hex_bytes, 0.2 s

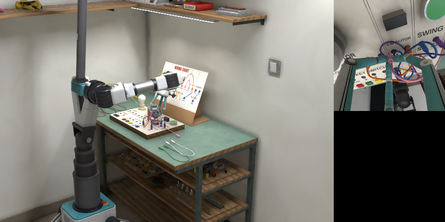R -82 1041 2776, -34 90 -26, -12 -32 -94, 6, tips 0 -9 199, 9 8 200, -6 3 199. Base. Camera 1935, 0 34 94, 100 0 0

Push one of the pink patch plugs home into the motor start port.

81A82680F800800800FFF800800800800800800800800800800800800
